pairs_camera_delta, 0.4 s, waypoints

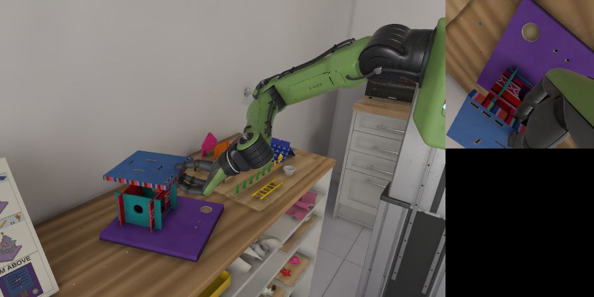R -111 62 847, -96 -15 23, -3 89 45, 7, tips 15 33 124, 20 55 126, 4 55 125, -12 53 122. Base. Camera 1439, 3 -92 -39

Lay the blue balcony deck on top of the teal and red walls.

position x=-1 y=+27 z=+11 rotation rx=+0.3 ry=-0.6 rz=+0.6 grip=-7 thumb thumb_x=+0 thumb_y=+18 thumb_z=-6 index index_x=+0 index_y=-11 index_z=-5 middle middle_x=+0 middle_y=-3 middle_z=-1 ring ring_x=+0 ring_y=-3 ring_z=-1 | base forward=-1 left=+0 turn_left=+0.0
